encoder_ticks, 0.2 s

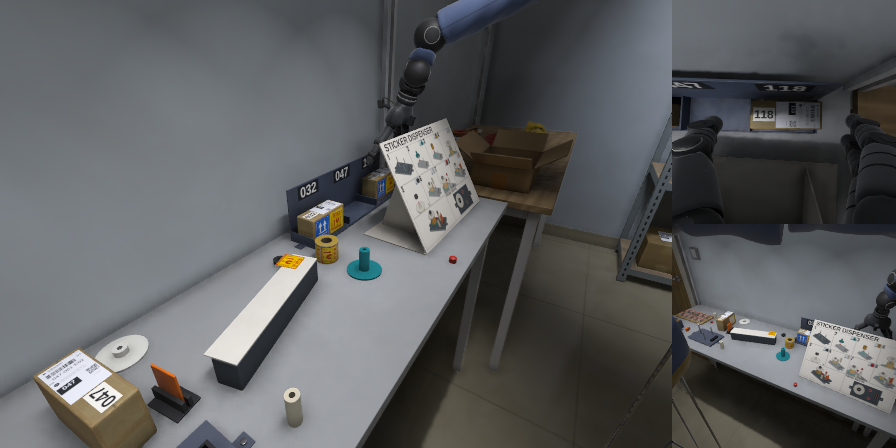R joints 78 83 -103 94 -47 -13 -153, 669 -779 162, 33 -12 -94, -34 -94 0, 152, tips 0 -93 175, 15 91 177, -15 91 177. Torso joints 911. Base. Camera 487 318 458, 28 -85 -45, -95 -30 -3
2934,2997,874,3116,1517,1896,309,152,0,-93,175,15,91,177,-15,91,177,911,0,0,2048

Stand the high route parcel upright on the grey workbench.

2959,2981,902,3126,1421,1906,409,152,0,-97,173,15,95,175,-15,96,175,911,0,0,2048
